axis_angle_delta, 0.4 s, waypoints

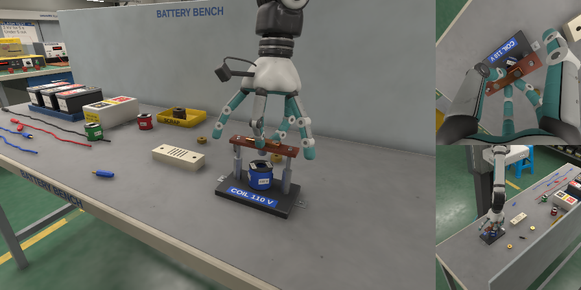R 501 -416 937, -17 -2 -98, 98 6 -17, 23, tips 0 -19 145, 89 -29 145, 12 15 145, -11 16 145, -90 -29 145. Base. Camera 95 -588 1128, 74 52 -42, 57 -82 -1

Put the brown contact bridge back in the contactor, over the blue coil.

position: 0.0 -0.1 -1.0; rotation: -0.32 -0.94 -0.14 0.2; gripper: 0.8; thumb: 0.0 1.3 -0.7; index: 0.0 0.0 0.0; middle: -0.3 -1.1 -0.5; ring: 0.3 -0.8 -0.4; little: 0.0 0.0 0.0
base: 0.0 0.1 0.0
